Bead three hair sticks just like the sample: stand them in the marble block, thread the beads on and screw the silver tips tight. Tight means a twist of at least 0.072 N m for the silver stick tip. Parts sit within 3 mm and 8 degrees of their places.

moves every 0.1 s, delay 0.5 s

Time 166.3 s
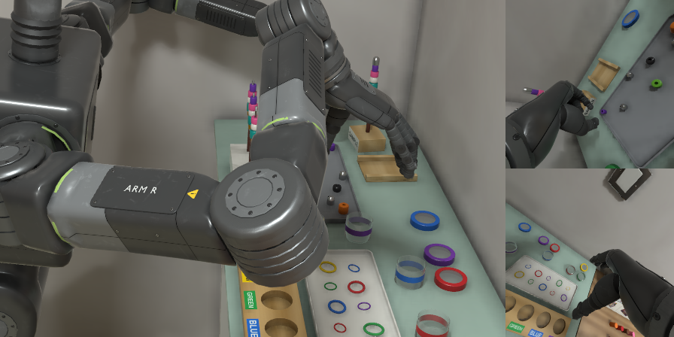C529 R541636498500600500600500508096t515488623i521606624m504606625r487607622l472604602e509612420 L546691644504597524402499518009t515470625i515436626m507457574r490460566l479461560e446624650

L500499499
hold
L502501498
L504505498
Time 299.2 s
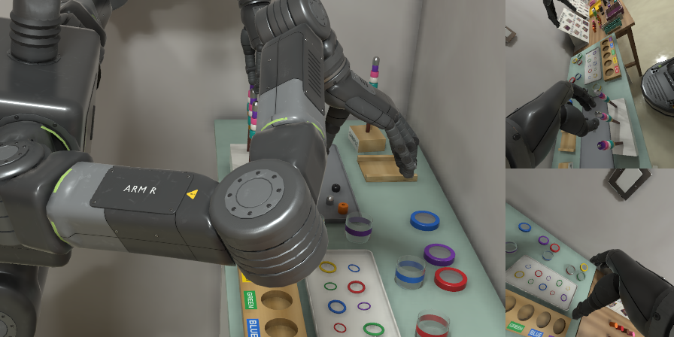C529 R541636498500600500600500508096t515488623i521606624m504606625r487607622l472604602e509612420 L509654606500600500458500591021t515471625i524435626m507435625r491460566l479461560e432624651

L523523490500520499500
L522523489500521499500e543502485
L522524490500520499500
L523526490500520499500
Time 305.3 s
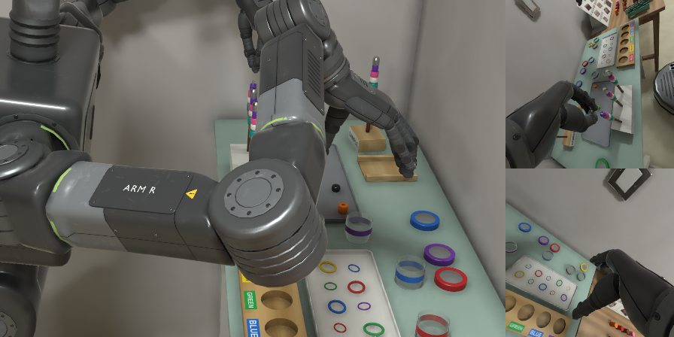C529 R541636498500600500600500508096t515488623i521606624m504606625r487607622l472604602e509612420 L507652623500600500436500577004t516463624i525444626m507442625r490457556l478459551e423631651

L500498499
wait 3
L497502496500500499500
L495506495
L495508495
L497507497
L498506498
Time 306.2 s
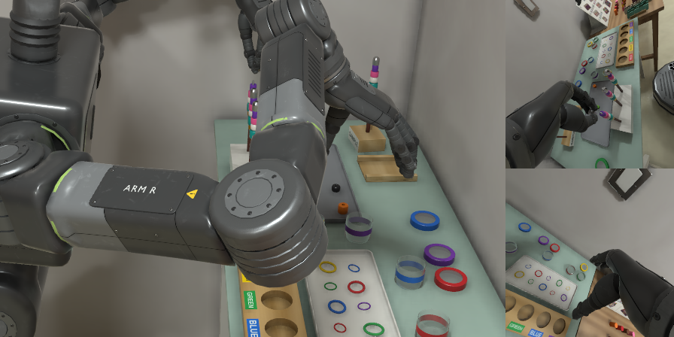C529 R541636498500600500600500508096t515488623i521606624m504606625r487607622l472604602e509612420 L507652623500600500437500577004t516463624i525444626m507442625r490457556l478459551e423631651

L499506499
L499506499
L499505499
L499503499
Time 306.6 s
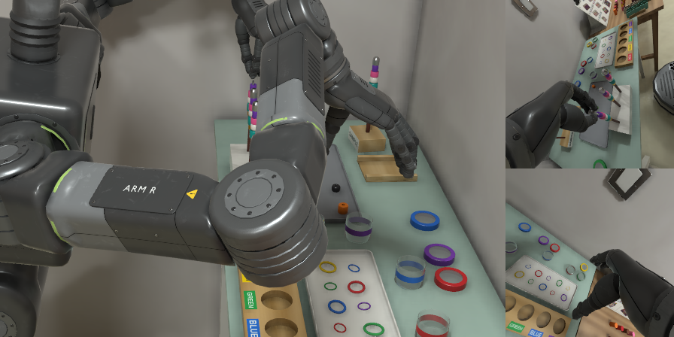C529 R541636498500600500600500508096t515488623i521606624m504606625r487607622l472604602e509612420 L506655622501600500437501577004t516463624i525444626m507442625r490457556l478459551e421633651

hold
hold
L500500499501508500500
L500500500501517500500
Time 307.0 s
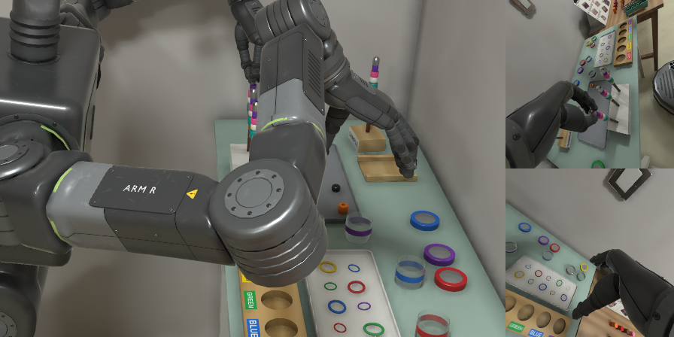C529 R541636498500600500600500508096t515488623i521606624m504606625r487607622l472604602e509612420 L506658622501600500437500577004t516463624i525444626m507443625r490457556l478459551e420634651

L500500500500523500500
L500500499500522500500t501491497i498506498m499504498
L500500499500516500500t500497499i499502499m500501499
L499500499500506500500t500501500i500499500m500499500
L499500499500492500500t500501500i500499500m501498500
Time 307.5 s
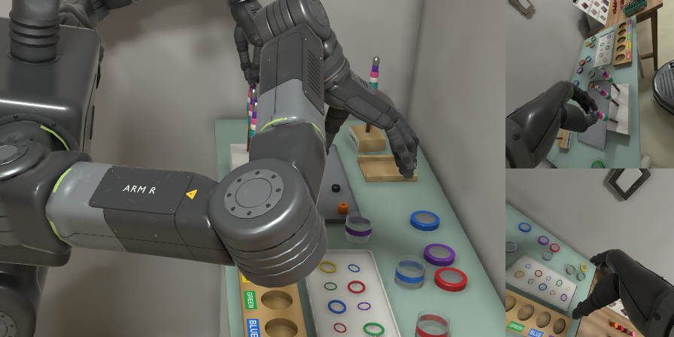C529 R541636498500600500600500508096t515488623i521606624m504606625r487607622l472604602e509612420 L506658622501600500442500581004t516463624i525444626m507443625r490457556l478459551e422632651

L498500499500477500500t500501500i500498500m500498500
L498499499501461500500t500502500i500498500m500497500e474522497
L497499499501448500500t500505500i500493500m500494501r500501501l500501501
L498498498500442500500r500501502l501502503e474525495
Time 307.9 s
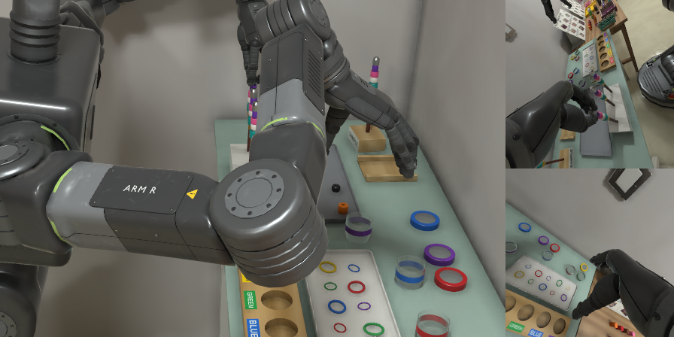C529 R541636498500600500600500508096t515488623i521606624m504606625r487607622l472604602e509612420 L506658622501600500463500593005t516464624i524444626m506443625r490457556l478459551e426629651

L498498497500442500500i499496500m500498500r500502506l501502505
L499498497500442500500r500501504
L499499498500443500500e503495501
L499499498500442500500t499500500r500500502l500500502
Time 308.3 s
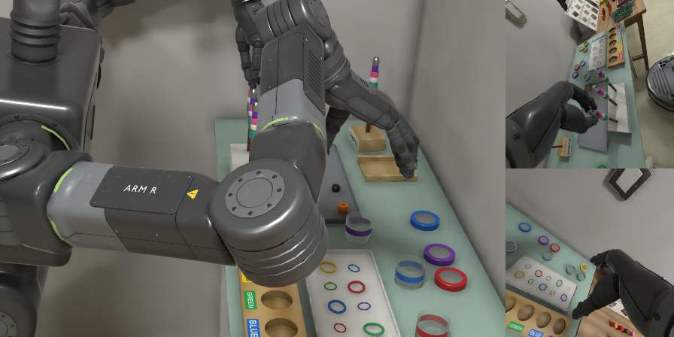C529 R541636498500600500600500508096t515488623i521606624m504606625r487607622l472604602e509612420 L506659622500600500440500580010t516466625i525441626m507440625r490457556l478459551e421633651

L500498498500442499500
L500499498500441500500r500500502l500500502
L501499499500441500500t500498500i500502500m500501500r500501504l501500502
L501499499501448501500t500494500i500506500m500505500
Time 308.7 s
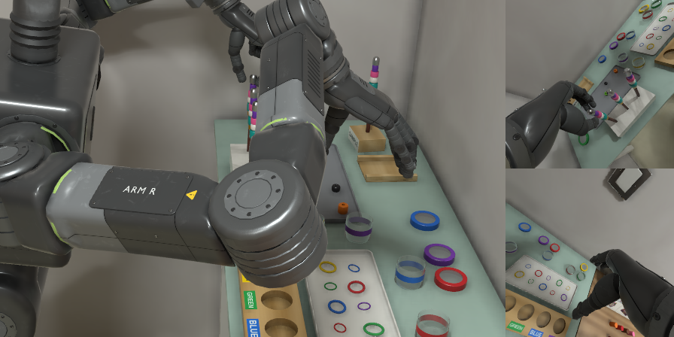C529 R541635497500600500600500508096t515488623i521606624m504606625r487607622l472604602e509612420 L505659621499600501400499505019t516470625i524436626m507436625r490459561l479461556e414638649

L500499499501459501500i500506500r500500502e542469494
L499499499501474501500t500494500i500507500m500505500
Lt500495500i500507500m500505500
Lt500499499i500502499m500505500
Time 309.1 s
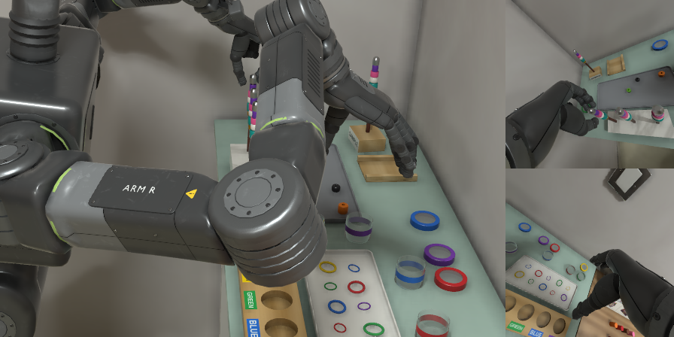C529 R541636498500600500600500508096t515488623i521606624m504606625r487607622l472604602e509612420 L505659621500600500420500440019t515470625i524436626m507436625r490459563l478461558e423631651

Lt501495498i499504498m500501499
Lt501490497i499504498m499502498r500500499l500500499
Lt501488496i499505498r500500497l500500497
Lt501490497
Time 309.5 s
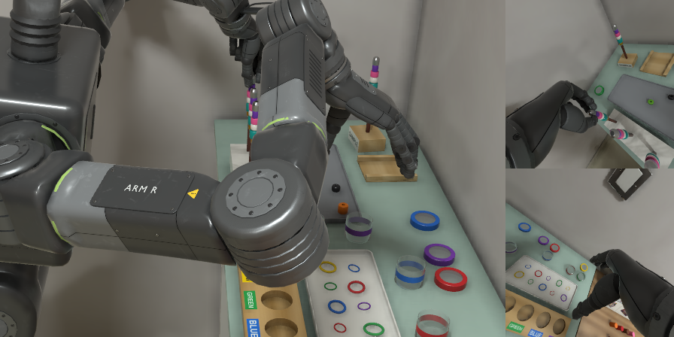C529 R541636498500600500600500508096t515488623i521606624m504606625r487607622l472604602e509612420 L505658621500600501467501406008t515465625i524442626m507441625r490460566l479461559e440619650

L499498499500501500500i499506498m500503498r500500497l501499497
L499498499500510500500m500504498r500500497
L499498499500521500500l501499498
L498499499500537500500t502491497i498506498r500500497l500500498
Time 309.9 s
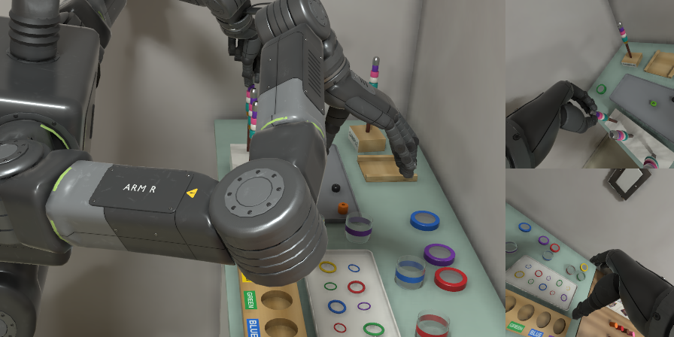C529 R541636498500600500600500508096t515488623i521606624m504606625r487607622l472604602e509612420 L505659621500600501468501405006t514464624i524444626m506442625r490460565l479461559e440619650

L498499499500549500500l500500498
L498499500500556500500t502490497i498507498r500499497l500500498e448542499
L498498501500558499500t502488497m500504499l500499498
L499498500499558499500t502488496i498508497r500499498
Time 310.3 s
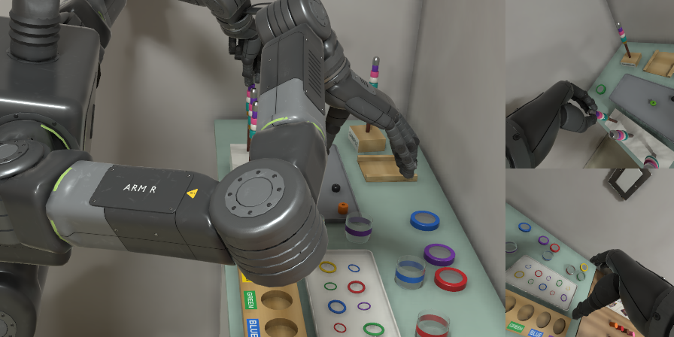C529 R541636498500600500600500508096t515488623i521606624m504606625r487607622l472604602e509612420 L505659621499600501460500408005t514463624i525444626m506442625r490460561l479460555e436621651

L500499500499559499500m500504498r500499499e479521494
L500499500499558500500t501488496l500499499
L500499500499558499500
L500498500499558499500r499499499
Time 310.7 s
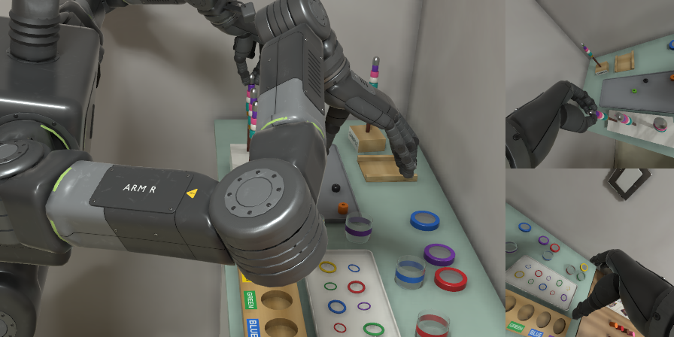C529 R541636498500600500600500508096t515488623i521606624m504606625r487607622l472604602e509612420 L505659621499600501413500452005t515463624i524444626m506443625r490459558l479460552e419635650

L501498499499557499500
L501498499500548500500
L500498499500537500500t501490497i499506498m500503499
L499498499500522500500t501496499i500502499m500501499
